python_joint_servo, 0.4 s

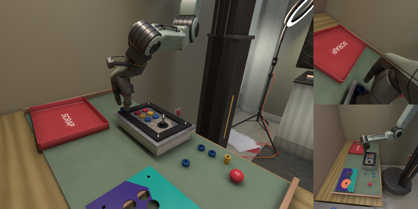R joints -48 19 74 -34 -109 111, 481 270 906, 0 0 -100, 35 -94 0, 22, tips 20 27 149, 20 85 150, 8 52 89, -14 49 80. Torso joints 813. Base. Camera 526 861 1166, -26 -87 -41, -96 27 3
arm.servo_j([-0.838, 0.327, 1.299, -0.596, -1.902, 1.936])
arm.gripper.move(0.022)
arm.move_thumb(0.020, 0.027, 0.149)
arm.move_index(0.020, 0.085, 0.150)
arm.move_middle(0.008, 0.052, 0.089)
arm.move_ring(-0.014, 0.049, 0.080)
torso.move(0.813)
base.move(0.000, 0.000, 0.000)

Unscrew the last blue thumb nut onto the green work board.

arm.servo_j([-0.835, 0.340, 1.243, -0.581, -1.884, 1.990])
arm.gripper.move(0.012)
arm.move_thumb(0.020, 0.033, 0.149)
arm.move_index(0.022, 0.074, 0.150)
arm.move_ring(-0.013, 0.049, 0.079)
